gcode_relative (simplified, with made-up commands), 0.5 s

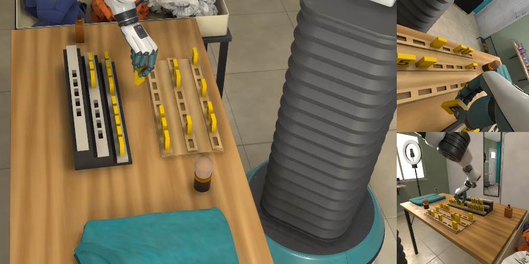R 320 -512 101, 25 -3 -97, 12 99 -1, 6, tips 15 36 124, 24 57 126, 7 56 126, -10 41 57, -22 41 52. Base. Camera 1541 267 1322, -64 -30 -71, -48 87 6

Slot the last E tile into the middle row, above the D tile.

G91 G1 X41.6 Y-15.8 Z15.3 A0.2 B0.1 C-39.5 S0.0
M100 (ring) -0.9 1.4 -1.0
